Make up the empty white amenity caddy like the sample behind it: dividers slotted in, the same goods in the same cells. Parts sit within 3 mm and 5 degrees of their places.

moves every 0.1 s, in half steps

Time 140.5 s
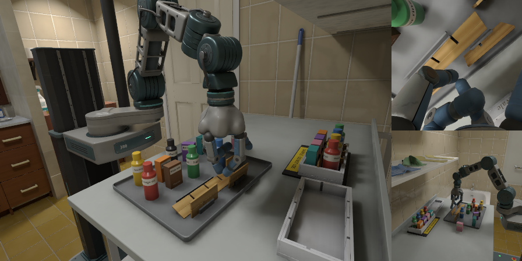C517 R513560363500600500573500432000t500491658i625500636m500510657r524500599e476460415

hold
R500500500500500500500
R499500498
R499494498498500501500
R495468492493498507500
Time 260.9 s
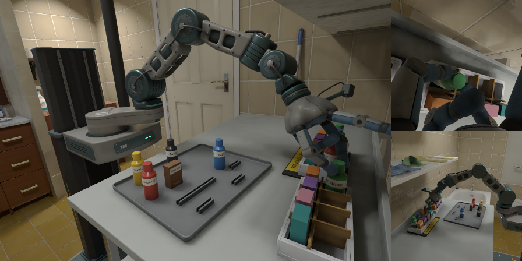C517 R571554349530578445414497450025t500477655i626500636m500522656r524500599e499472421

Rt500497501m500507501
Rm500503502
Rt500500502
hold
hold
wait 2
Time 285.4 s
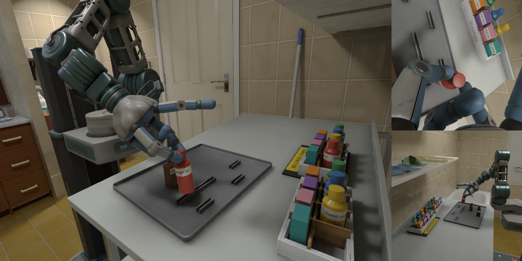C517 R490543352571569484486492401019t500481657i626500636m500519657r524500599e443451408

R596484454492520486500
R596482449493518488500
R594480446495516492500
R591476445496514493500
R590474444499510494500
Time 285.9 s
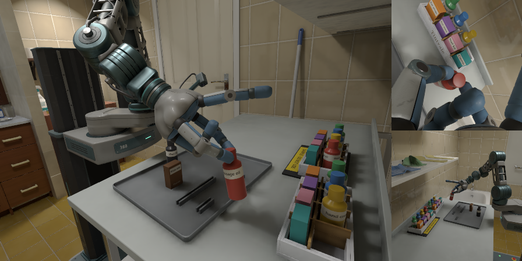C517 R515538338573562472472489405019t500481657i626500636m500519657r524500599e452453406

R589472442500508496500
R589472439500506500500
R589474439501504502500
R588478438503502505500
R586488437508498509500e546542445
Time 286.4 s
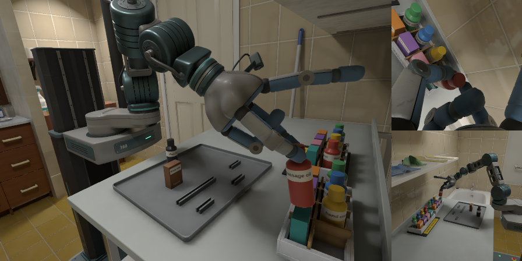C517 R538532322571565472470492405019t500481657i626500636m500519657r524500599e462457397

R572508445515492521500e546550426
R553528457518486529500
R527544471514490522500
R511550488507494512500
R506532501
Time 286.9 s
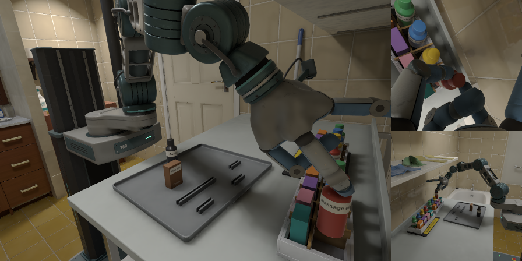C517 R548541315560579486478499402019t500481657i626500636m500519657r524500599e471469379

hold
R496502498
hold
R500502500
R500512500
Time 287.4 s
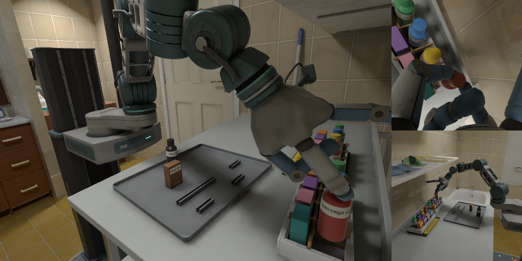C517 R547542315560579486478499402019t500481657i626500636m500519657r524500599e471470379

R500526500
R501540502
R501546502
R501540502
R498528501
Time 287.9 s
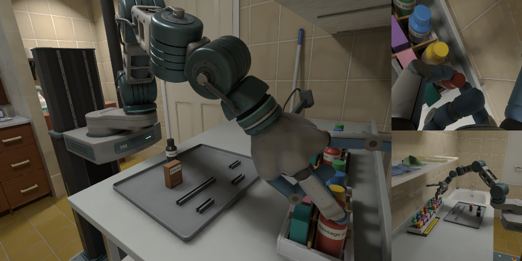C517 R548551315560579486478499402019t500481657i626500636m500519657r524500599e472473378

R498514501
hold
hold
Rt500492500m500507499
Rt500489500
Rt500486500m500507499
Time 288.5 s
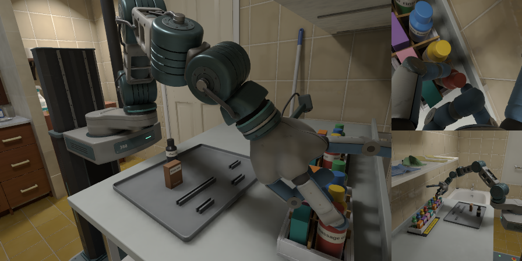C517 R547553315560579486478499402032t500472657i626500636m500524656r524500599e473474377

Rt500497501m500505501
Rt500503500m500502501
Rt500505500
Rt500503500
hold
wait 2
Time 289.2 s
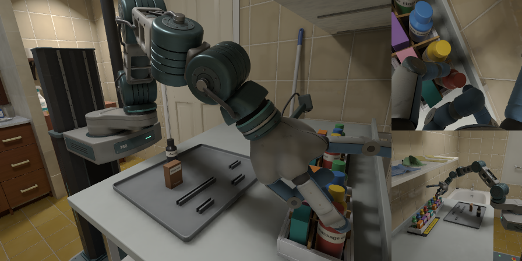C517 R547553315560579486478499402034t500473657i626500636m500527657r524500599e473474377

R500472500
R495442503
R477426519
R460430537
R451430547501498497500
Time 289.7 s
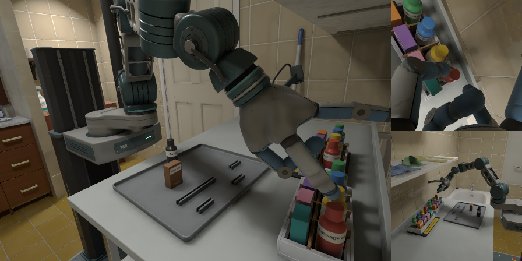C517 R544542318560578485478499402034t500474657i626500636m500527657r524500599e469466384

R448432549
R445434548501498497500
R448438549
R456448542502500499500
R465464531
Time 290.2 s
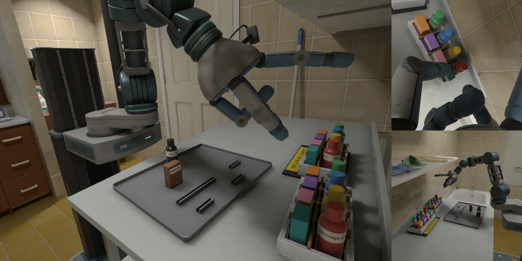C517 R531524330562577485479499402034t500474657i626500636m500527657r524500599e459454399

R480482517502498499500
R493494507
hold
hold
hold
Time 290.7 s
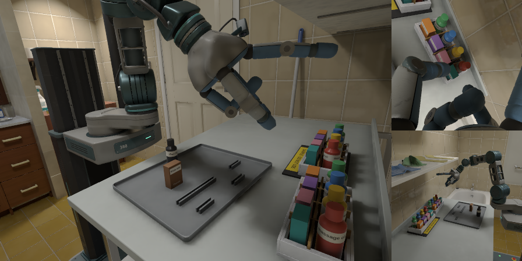C517 R527521334563576486479500402034t500474657i626500636m500527657r524500599e458452401

hold
hold
hold
hold
hold
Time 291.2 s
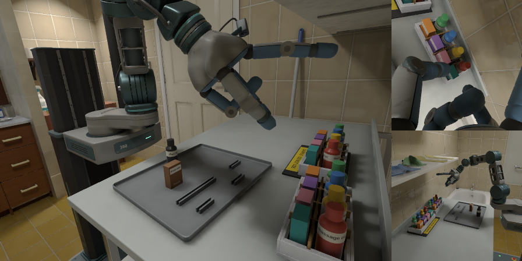C517 R527521334563577487479500402034t500474657i626500636m500527657r524500599e458453401

done
